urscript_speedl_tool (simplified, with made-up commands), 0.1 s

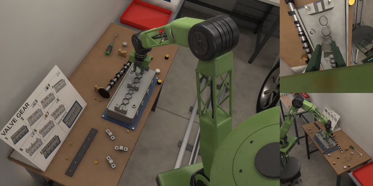R 102 1057 907, 0 100 0, 94 0 -35, 30. Base. Camera 1205, 9 81 58, 99 -11 0

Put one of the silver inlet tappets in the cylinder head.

speedl(in_tool([-0.037, 0.018, 0.043, 0.01, 0.01, 0.08]), a=5)
rq_move(208)
set_base([0.000, 0.000, 0.00])
